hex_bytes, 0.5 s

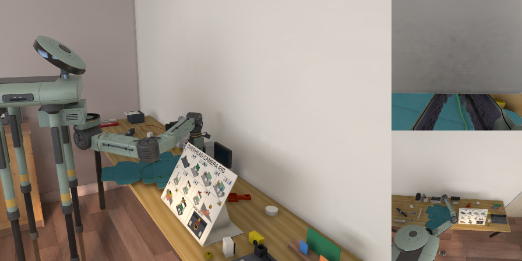R 15 749 1774, 10 99 6, 46 0 -89, 10. Base. Camera 796, 0 31 95, 100 0 0

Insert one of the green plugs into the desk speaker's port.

7878077DF8077C17F3FFF809802802
